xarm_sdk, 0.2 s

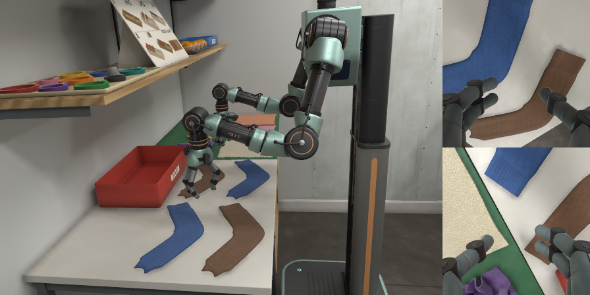R 486 -220 108, 0 0 -100, 38 93 0, 54, tips 0 -39 146, 12 32 147, -12 32 147. L 462 347 128, 0 0 -100, -68 -73 0, 54, tips 0 39 146, 12 -32 147, -12 -32 147. Base. Camera 188 1375 630, 18 -93 -32, -98 -17 -7
right.set_servo_cartesian([486.0, -220.4, 108.4, -179.8, -0.2, 157.7])
right.set_gripper_position(362)
right.move_thumb(0.0, -38.6, 145.9)
right.move_index(11.5, 32.2, 146.9)
right.move_middle(-11.5, 32.2, 146.9)
left.set_servo_cartesian([462.2, 347.0, 127.7, 179.8, -0.1, -43.1])
left.set_gripper_position(364)
left.move_thumb(0.0, 39.3, 146.1)
left.move_index(11.5, -31.8, 147.0)
left.move_middle(-11.5, -31.8, 147.0)
base.move(0.0, 0.0, 0.0)

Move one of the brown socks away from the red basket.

right.set_servo_cartesian([496.8, -217.5, 104.5, -180.1, 0.2, 153.2])
right.set_gripper_position(302)
right.move_thumb(0.0, -31.6, 144.9)
right.move_index(11.5, 25.2, 145.9)
right.move_middle(-11.5, 25.2, 145.9)
left.set_servo_cartesian([474.9, 324.0, 115.6, 179.7, -0.1, -51.6])
left.set_gripper_position(283)
left.move_thumb(0.0, 33.3, 145.1)
left.move_index(11.5, -24.7, 146.0)
left.move_middle(-11.5, -24.7, 146.0)
base.move(-0.1, 0.0, 0.0)
